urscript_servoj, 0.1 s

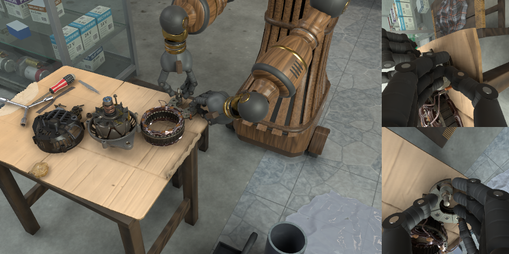R joints 8 -6 93 -6 -101 -131, 494 -199 550, 0 0 -100, -65 76 0, 22, tips 0 -20 145, 23 19 147, 0 19 147, -23 19 146. L joints 36 -14 26 45 -81 -117, 513 -112 525, -30 -79 -54, 20 50 -84, 0, tips 0 7 144, 23 -4 146, 0 -7 147, -23 -8 148. Torso joints 583. Camera 1271 288 1242, -64 -37 -68, -48 88 -2
servoj([0.1461, -0.1001, 1.6226, -0.0970, -1.7671, -2.2827]) # right
rq_move(211) # right
set_thumb([0.000, -0.020, 0.145]) # right
set_index([0.023, 0.019, 0.147]) # right
set_middle([0.000, 0.019, 0.147]) # right
set_ring([-0.023, 0.019, 0.146]) # right
servoj([0.6335, -0.2455, 0.4456, 0.7865, -1.4096, -2.0380]) # left
rq_move(255) # left
set_thumb([0.000, 0.007, 0.144]) # left
set_index([0.023, -0.004, 0.146]) # left
set_middle([0.000, -0.007, 0.147]) # left
set_ring([-0.023, -0.008, 0.148]) # left
set_torso([0.583])

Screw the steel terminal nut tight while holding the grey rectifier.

servoj([0.1468, -0.0998, 1.6206, -0.0967, -1.7661, -2.3398]) # right
rq_move(210) # right
set_index([0.023, 0.018, 0.146]) # right
set_middle([0.000, 0.020, 0.146]) # right
servoj([0.6365, -0.2449, 0.4379, 0.7863, -1.4061, -2.0385]) # left
set_thumb([0.000, 0.005, 0.144]) # left
set_middle([0.000, -0.003, 0.146]) # left
set_ring([-0.023, -0.004, 0.146]) # left
